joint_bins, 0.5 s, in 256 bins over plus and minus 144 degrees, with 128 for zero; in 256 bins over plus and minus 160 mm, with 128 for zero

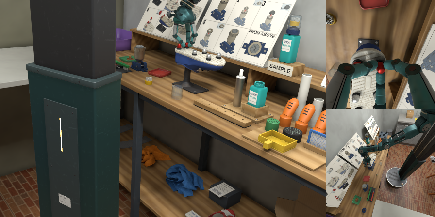R joints -1 54 32 22 -107 49, 614 31 181, 13 -13 -98, 70 -69 18, 14, tips 0 -15 152, 13 8 152, -13 7 151. Torso joints 830. Base. Camera -790 -640 504, 81 44 -38, 50 -86 6

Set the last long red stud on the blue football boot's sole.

129 117 150 134 144 180 0 128 128 128 128 128 128 128 128 128 128 128 128 128
